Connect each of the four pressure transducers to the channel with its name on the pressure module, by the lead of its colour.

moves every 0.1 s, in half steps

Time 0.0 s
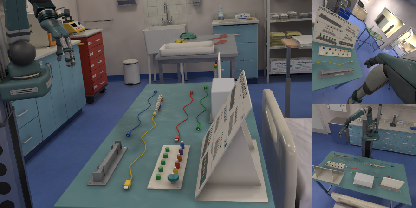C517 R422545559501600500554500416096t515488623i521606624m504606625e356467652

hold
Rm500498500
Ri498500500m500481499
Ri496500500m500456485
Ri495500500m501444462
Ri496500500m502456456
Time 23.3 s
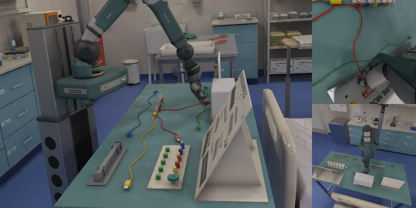C517 R546618648542572445500561579003t518534624i516559625m506545562e481487649

R511500497t499518494i503481493
R511498497t499520492i504478491
R511498497t499523491i505476490
Rt499525489i505473487
hold
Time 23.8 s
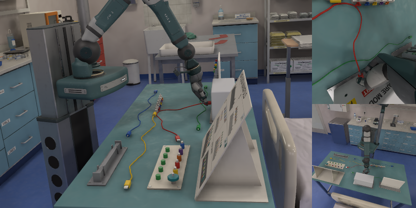C517 R547618648542572445499561579002t519535623i516559625m506545562e481488649

hold
R505500499t498524490
hold
hold
hold
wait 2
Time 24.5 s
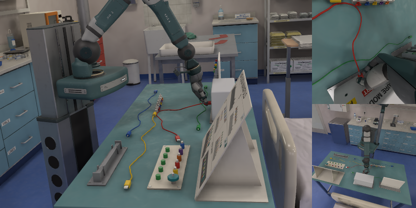C517 R547618648542572445500561579002t519535624i517559625m506545562e481488649

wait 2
R513500498t499531485i506466482
R519498495t499532484i506465480
R525498494
R525498494t498532484i507464480
R522496495499500497500t501532483i507464480
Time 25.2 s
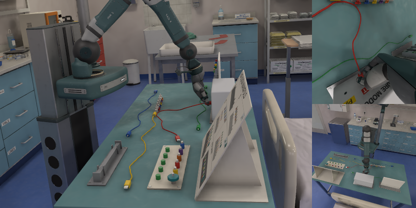C517 R549618647541572445499561579001t519537623i516560625m506545562e482488649

hold
hold
hold
R504500500t499524489i505471486
R494502506502500497500t499508498i501489497
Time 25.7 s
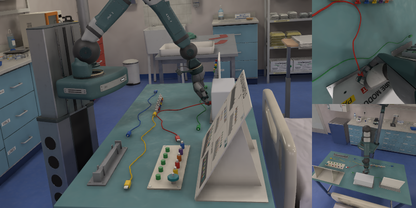C517 R549618647541572445499561579000t521538622i516560626m506545562e482488649

R492502505t500499500i500501500
R493498508t500498500i500504500
R488486523501498498500t501497499i500505500
R485472545502496497500t498487500i500513499m500499505
R491474565507500492500t496485501i500510500m500499504
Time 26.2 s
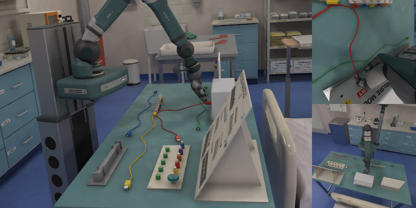C517 R547615652544572446499560580010t521531623i516566626m506545563e479486651

R501486580512504488500t495489501m500499508
R513500594517508484500t496496501m500499507
R519506607521512480500m500500506
R521510616526514481500i499500500m500500504
R520510617529514483500
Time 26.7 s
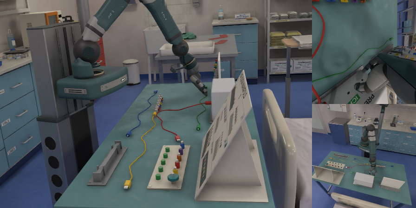C517 R550615677550573454514546588023t515520625i516573626m506543573e478487661

R522510618531514484500
R522510618533514485500
R520510617533514487500
R519512615535514489500
R518514605534512490500
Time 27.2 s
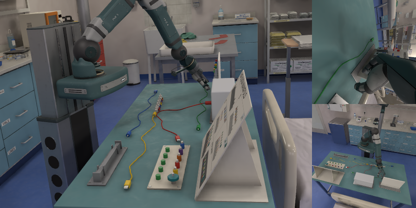C517 R556617706554579469529517594023t515521625i515573626m506543574e481494673

R516520589530510493500
R511528563521506496500
R504534535511504497500
R501526517507500497500
R499514509
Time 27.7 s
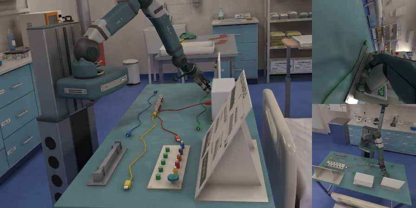C517 R559624721555581479535500594023t515521625i515573626m506543574e485503680

hold
R499502502
hold
hold
hold
R498512499
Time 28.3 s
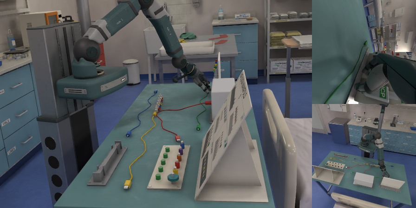C517 R559625721556581480534500594023t515521625i515573626m506543574e485504680

R497526498
R498532499501500503500
R497530501
R480518502500498500500
R462506505500494500500
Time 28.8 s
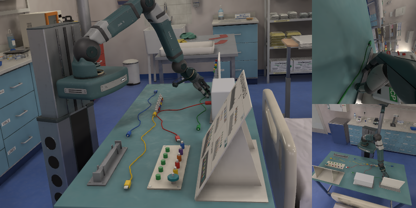C517 R558631721555581480534500594023t514521624i514573626m506543574e487508682

R443504510500492500500i501499500
R433504511500492500500
R426504511499490502500t502500500
R426504511499490502500t503500500
R426504511499490502500
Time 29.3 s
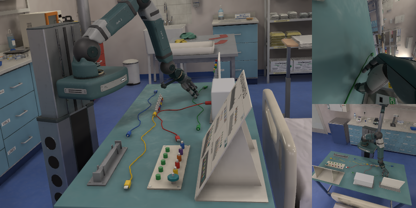C517 R541631724557581485527499596023t514521624i515573626m506543574e482504685

R426504511499488502500
R426504511499488502500t503500500i501499500
R426504511499488502500
R430504511499488502500t503500500
R441500509499490502500t503500500i501499500
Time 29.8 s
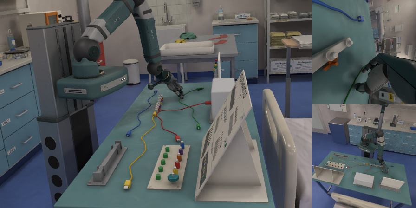C517 R525631727558581490518500598022t514521624i515573625m506543574e476500689

R467484508
R498466511500498500500t503500500
R524464526499498497500t499500500
R543474545500496496500i499500500
R557490567500494493500t498500500
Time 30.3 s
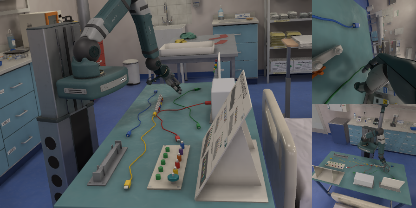C517 R524625733560580492513500599022t516521624i516572626m506543574e472497688

R568500581499492490500
R572504586499490490500
R570504582499492490500
R554502565501494491500
R538500546500494493500
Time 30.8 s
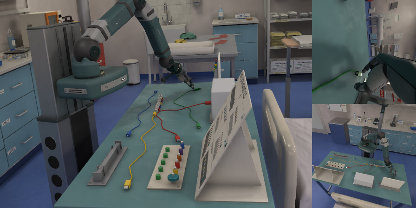C517 R542625753566575496506500600022t515521624i515573626m506543574e476507694

R521500527
R509500512
R501500505
hold
hold
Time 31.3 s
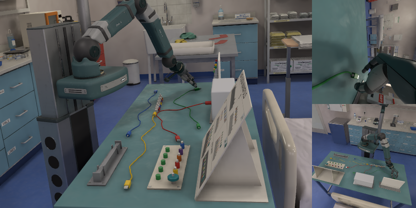C517 R545625757568574496505500600022t515521624i515573626m506543574e477510696

hold
hold
R503512502501500498500
R504526505
R504532505
R502526501
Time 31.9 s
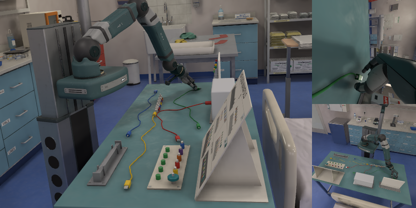C517 R546629758568573497505500600022t515521624i515573626m506543574e479513697

R498516499
hold
hold
R500502500
Rt501505500i500494500
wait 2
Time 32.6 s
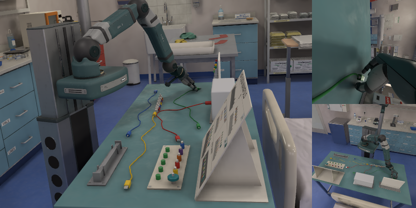C517 R546631757568573497505500600018t514523624i515569626m506543574e479515698

Rt501504500i501493500
Rt501504500
Rt501504500i501493500
Rt501504500i501493499
Rt501504500i501492499
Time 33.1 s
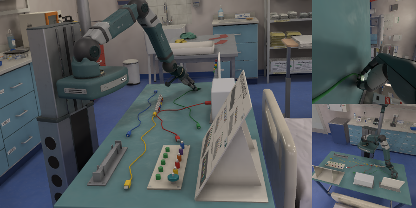C517 R546631758568573497505499600011t515528624i515564626m506543574e479515698

Rt500504500i501492499
Rt500503499i500496499
Rt501509497i501491496m500500498
Rt502516495i503485494m500500497
Rt502517494i503483493
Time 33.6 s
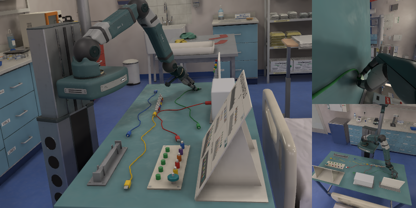C517 R546631758568573497505499600005t515531624i516559625m507544573e479515698

Rt502516495m500500497
Rm500500497
Ri503483494m500500497
Rm500500497
hold
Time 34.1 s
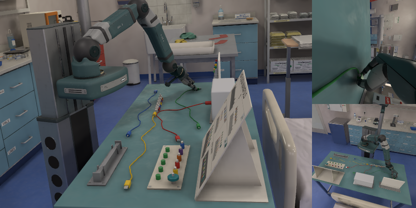C517 R546631758568573497505499600004t515532623i516558625m507544568e479515698

Rm500500497
hold
hold
Rm500500497
hold
hold
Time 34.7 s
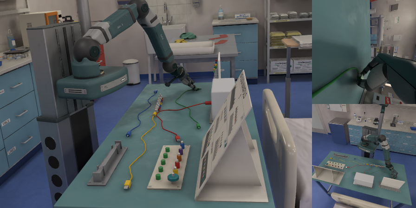C517 R546631758568573497505499600004t515532623i516558625m507544563e479515698

R499474490t502523491i504476489m500501499
R500444477500502500500t503524491i505475488
R502436450500506500500t502526490i504474487
R504452420500510500500t502519494i502480491
R506468394500514500500t501515496i502484494
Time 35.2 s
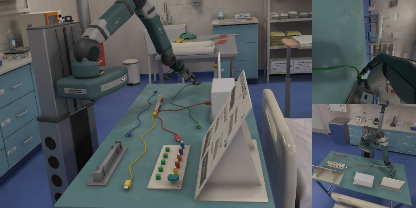C517 R546620745568573493510500599004t515533624i519558625m507545563e477504691

R508476379500518500500t502517494i502481492
R512482381497518501500t503520493i501478491
R518488396497518501500t503523491i503476489
R530498427500514500500t504526490i504473487
R537506455500510500500
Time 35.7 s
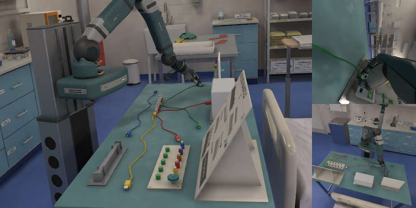C517 R550617721566573484524500597004t515533624i516558625m507545563e479496680

R529508475500506500500t503519493i503480491
R514504488t501511496i502487495m500501499
R505502496t501510497i502488496
R502500497500500500500
hold
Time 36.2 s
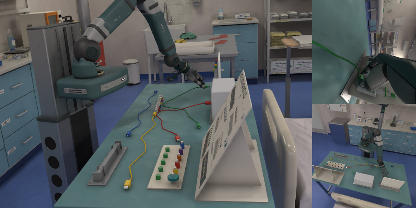C517 R553618718566573482526500596005t516532624i516558625m507546562e481497678

hold
R500500500
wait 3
R509498501503502499500
R519500500505504499500
R520500498504504498500
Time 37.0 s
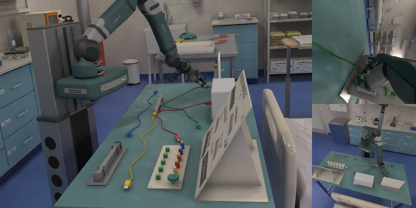C517 R555618718566573482528498596005t516532624i516558625m507546562e482498678

R515500498
R513500498
R510500499
R508500498
R507500497501500498500
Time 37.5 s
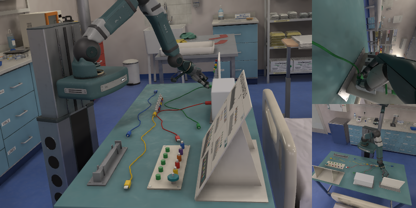C517 R558618718567572481529498596005t516532624i516558625m507546562e483499678

R507498497
R508498498500500500500t499512497m500499501
R508498498t499514496i502485494
R509500496t499517495i503482493
R508500498501500498500t500520493i504480491
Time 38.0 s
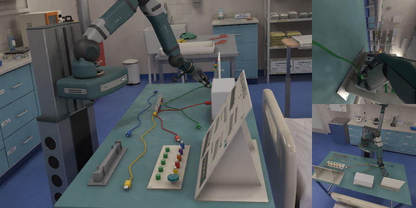C517 R560618717567572481530498596004t516532624i516558625m507545563e483500678

Rt501523492i504477490
Rt501525490i504475488
Rt501526489i501474487
R503500499500500500500t502530486i503470483
R509500496t504536482i506464478
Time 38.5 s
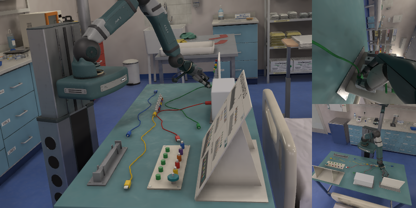C517 R560618717567572481530497595003t516533624i517557625m507545563e483500678

R515500495500502500500t505537481i507463477
R520500494t504537481
R524500491498502499500
R525500489
R525500489
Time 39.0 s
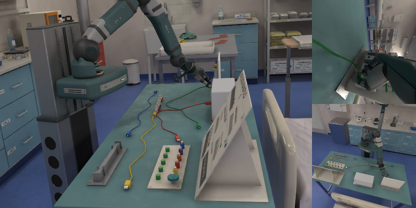C517 R562617717567572480530499595003t517533624i517557625m507545563e484501677

R526500488
R523500488501502498500
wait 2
R522500487t505542476i509459472
R524500487t505543474i509458470
R527502486
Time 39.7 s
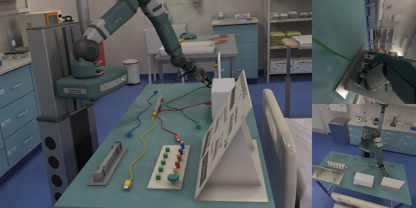C517 R563617717567572480531499595003t517534623i517558625m507545563e484501677

R530502485499502497500i509457470
hold
hold
R508502495503502499500t503533483i506465480
R490504501504500500500t500512496i501487495
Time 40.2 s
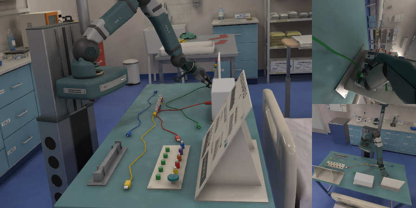C517 R563617717567571479530499595002t518534623i517558625m507545563e484501677

R488504500t500499500i500501500
R489498498t502497500i501503500
R478476498499498502500t502495500i501504500
R466452494t501491501i500508500m500499505
R468434476501502503500t499493501i499509500m500498507
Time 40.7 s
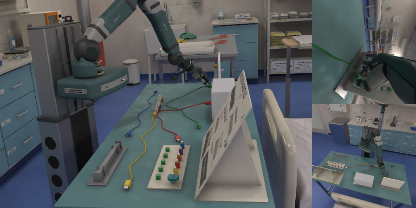C517 R558613717567572481529498596010t517529623i517564625m507544564e480496676

R475428457502508504500t498495501i498505500m499499509
R484422434501514505500t498499500
R486422415503518507500m500501504
R486428400503522507500t499500500m500500502
R486442391502524508500m500500502
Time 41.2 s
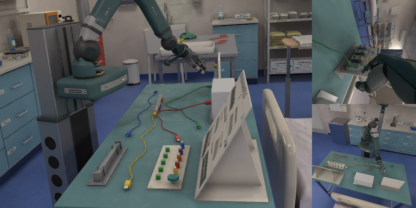C517 R552595702562575477539497592017t515525624i515569625m506543573e466480663

R486460384504526509500
R486472380504530509500
R485482374504532509500
R483490373505532508500
R483500373505534508500
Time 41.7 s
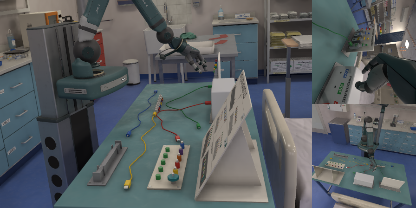C517 R547587669547581465563497578017t515524624i515569625m506543574e456472651

R485506374505534508500
R486514372505536508500
R485524374505536508500
R485540379505536508500
R485554386506534506500
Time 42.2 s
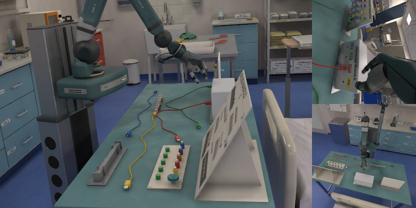C517 R542592639529586458584498555017t515524624i515569625m506543574e456472643

R487572394504530505500
R488582404502526504500
R489584421503522502500
R491578438503518502500
R493568458502512501500
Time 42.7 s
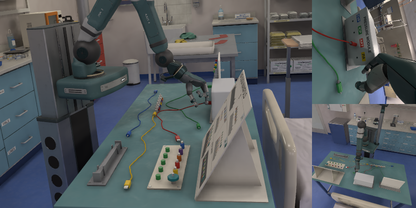C517 R539612617517588456594499535017t515524624i515569625m506543574e473481633

R497554475500506500500
R498534487
R499516495
R499504497500500500500
R500502500
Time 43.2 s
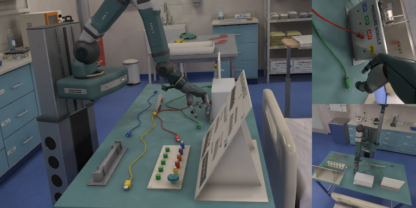C517 R538620614515588456595500532017t515524624i515569625m506543574e479487630

R500502500
hold
hold
R489516498
R482534499
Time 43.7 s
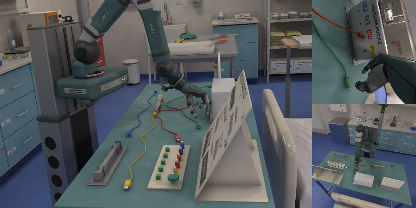C517 R537621614515588456595500532017t515524624i515569625m506543574e480488630

R482540499500502500500
R487536499
R491532499
R496528500
R500518500
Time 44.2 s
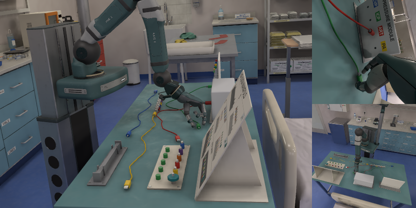C517 R534630614515588456595500531017t515524624i515569625m506543574e487495628

hold
Rt501501500i500499500
Rt502508499i501492499m500500499
Rt502515497i502486497m500500497
R500504500t503518495i503483495
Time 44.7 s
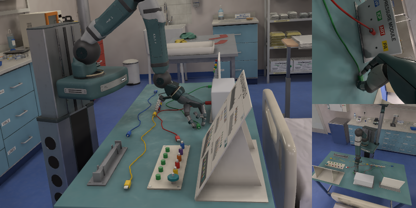C517 R534631614515588456595500531009t515530623i516564624m506543573e487495628

Rt502515496i502486496m500500497
Rt502512497i502488497m500500497
Rm500500497
Rt502512496i502488496m500500497
Rt502514496i502487496m500500497
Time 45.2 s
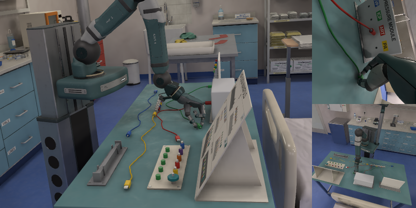C517 R535631614515588456595499531002t515534623i516560624m506543568e487495628

hold
Rm500500497
hold
hold
Rm500501498
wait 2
R500474504499496502500t503521491i503479491m500501500
R501442510498494503500t503523490i503477490m500501500
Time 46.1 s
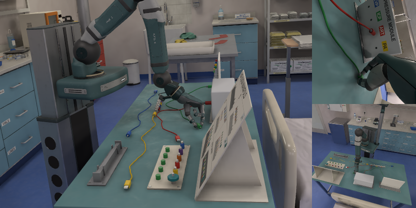C517 R535629614515588456595500532002t515535623i516560624m506544563e486494628

R501422522494486506500t504524490i504476490
R501420538491478511500t503517494i502482493
R503426568484460518500t505509498i497490497m500500499
R504436594477444526500t506510497
R505458615472430530500t506514495i501487495
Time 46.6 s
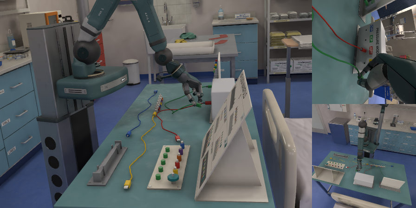C517 R535611624517585451585513551003t514534624i517559625m506545563e469478638

R505482627470422531500t504518494i501484494
R505502631469418528500t504520492i503482492
R504516629472418527500t503523491i504479491
R508532615475428522500t503525489i504477489
R513544594481442516500
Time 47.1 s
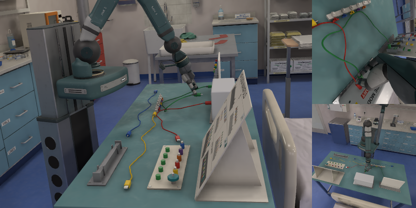C517 R537610657535577446522549584002t515535623i519559625m506545562e470479652

R524542561488464512500t505526489i502476488
R529530529
R524516510499496502500
R511508505t508523491i503479491
Rt507516495i502486495
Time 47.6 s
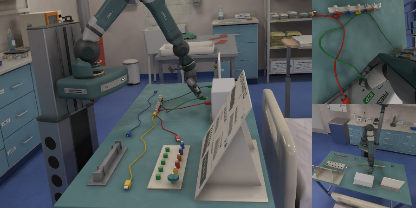C517 R543617665540576448505555584002t514535623i516558624m507545562e478486657

R502500501t505512497i501491497
hold
Rt501512496
hold
hold
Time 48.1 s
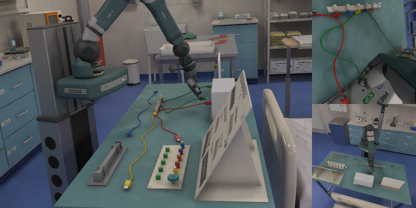C517 R543617665540576448505555584003t517534624i516560625m507545562e478486657

R511504490497498501500
R522508483495494504500
R523506486
R519502493
R514498497
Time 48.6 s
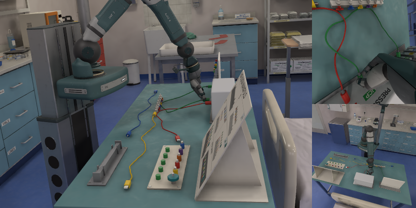C517 R547618663540575447502557582003t517534624i516560625m507545562e481488656

R511498497
R508500498500500500500
R508500498t500513496i502488496m500500501
R508500498t499515495i502485495
R509498496t499518493i503482493
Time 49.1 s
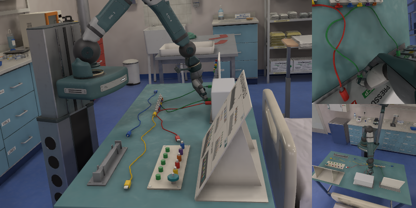C517 R549618662540575447502557582002t518535624i516560625m507545563e481489656

R512498496t499520492i504479491
Rt499522491i504477490
R509500496t499524490i505474488
hold
hold
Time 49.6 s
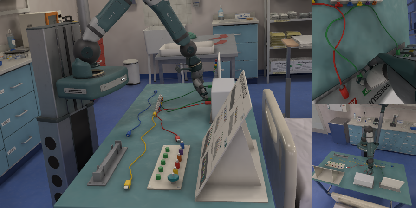C517 R550618662540575447502557582002t518536624i517559625m507545563e482489655

hold
hold
R505502499
R504502500
hold
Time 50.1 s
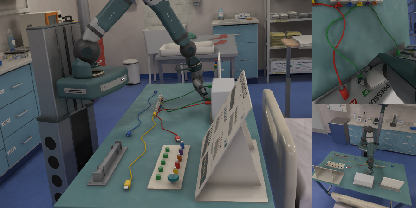C517 R549618662540575447502557582002t518536624i516559625m507545563e482489656

R502500501
hold
hold
Rt499519493i504480492
Rt499506498i501493498
